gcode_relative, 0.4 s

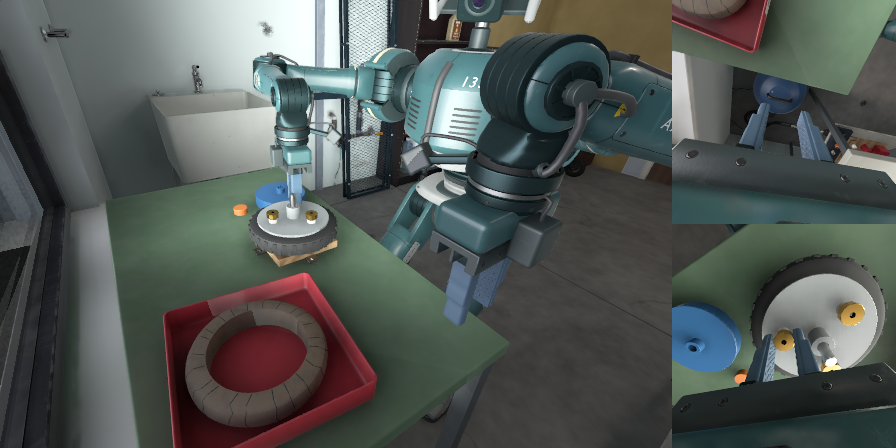R 419 -135 88, -1 0 -100, 35 94 0, 23. L 508 319 173, -1 1 -100, -99 10 1, 36. Base. Camera 781 415 412, -57 -64 -52, -76 65 3

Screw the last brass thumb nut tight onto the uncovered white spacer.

T1 G91 G1 X-0.2 Y0.2 Z-0.2 A0.2 B-0.1 C-47.9 S0.2
